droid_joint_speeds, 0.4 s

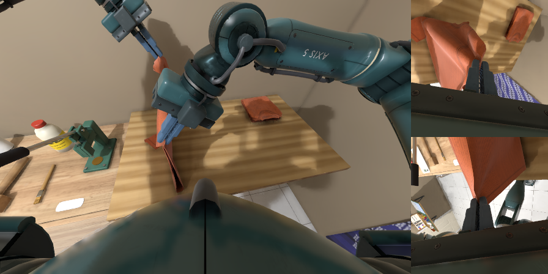R joints 98 23 -77 118 -73 64 -95, 295 84 1062, -12 59 -80, 16 -79 -60, 3. L joints 118 35 -102 69 -50 80 -133, 559 143 1134, 10 -48 -87, 18 -85 50, 4. Torso joints 350. Base. Head 0 49. Camera 107 0 1275, 66 0 -75, 0 -100 0

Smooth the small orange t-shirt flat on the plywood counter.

[-0.06, 0.21, -0.11, 0.13, -0.04, 0.12, -0.11, 1.00, -0.11, -0.15, -0.07, 0.06, 0.00, -0.28, 0.07, 0.95, 0.001, 0.000, 0.000, 0.000, 0.00, 0.00]
